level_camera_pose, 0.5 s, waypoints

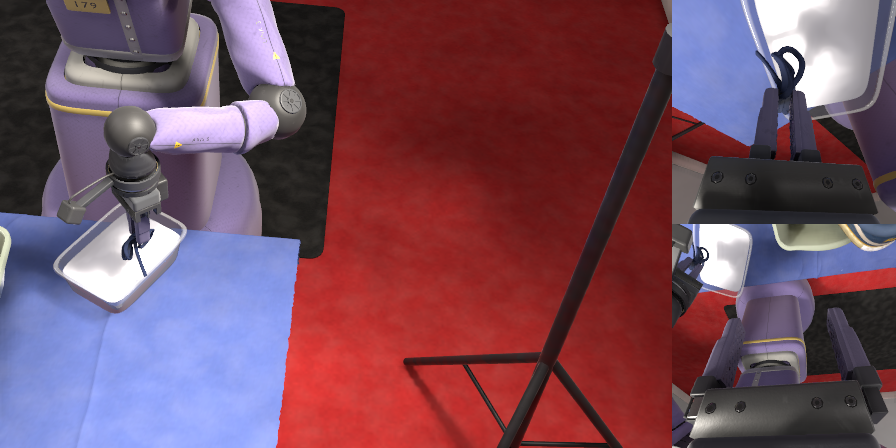R -397 705 846, -1 100 0, -100 -1 6, 68. L -207 948 859, -2 100 -2, -60 1 80, 9. Camera 1066, 5 73 68, 100 -7 0
R401676461499600500400499506068 L448737465498600498440501580009

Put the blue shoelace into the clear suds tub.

L442756471500600500440500580005
